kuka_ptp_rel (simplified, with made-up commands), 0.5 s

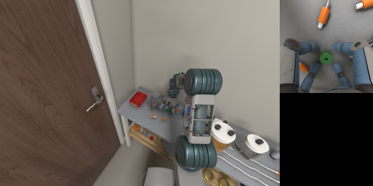R joints -13 -4 29 110 0 41 -16, 579 151 19, 0 0 -100, 84 55 1, 55, tips 0 -38 157, 37 0 157, 0 37 157, -36 0 157. Torso joints 548. Base. Camera 17 190 723, 67 23 -71, 33 -95 0

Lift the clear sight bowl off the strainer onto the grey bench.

PTP_REL {A1 0.03, A2 -0.06, A3 -1.83, A4 0.20, A5 0.00, A6 1.59, A7 0.03}
GRIP(72.0)
